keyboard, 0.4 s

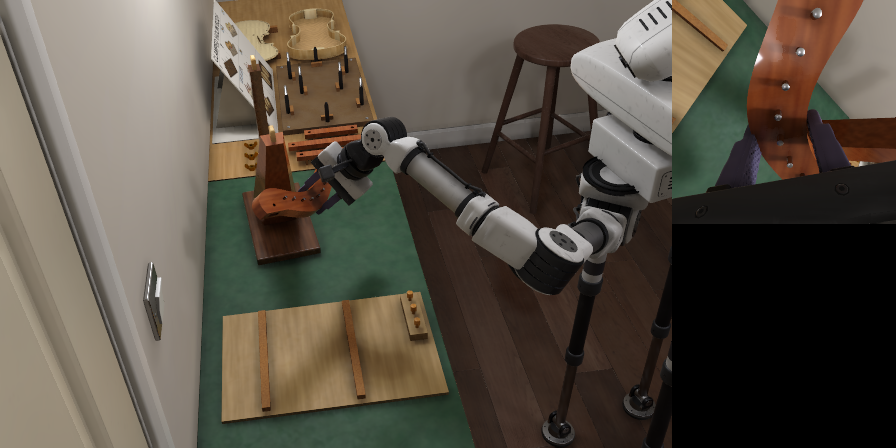R -106 902 1237, -64 74 22, -62 -66 42, 42. Camera 1166, -4 62 79, 100 7 0

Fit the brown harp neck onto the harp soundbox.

> a7 r65 w77 i11 q14 j15 x10
